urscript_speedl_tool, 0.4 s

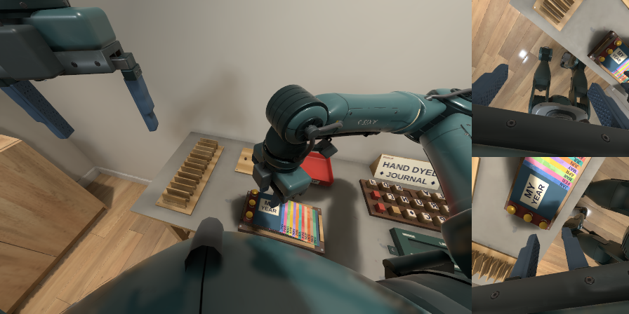R 77 322 185, 0 100 0, 42 0 -91, 32. L -184 131 189, 0 100 0, 99 0 14, 110. Base. Head -8 47. Camera 531, 0 73 69, 100 0 0

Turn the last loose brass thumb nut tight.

speedl(in_tool([0.002, 0.001, -0.003, 0.00, 0.00, 0.00]), a=5) # right
rq_move(181) # right
speedl(in_tool([0.000, 0.000, 0.000, 0.00, 0.00, 0.00]), a=5) # left
rq_move(0) # left
set_base([0.000, 0.000, 0.000])
set_head([0.00, 0.00])
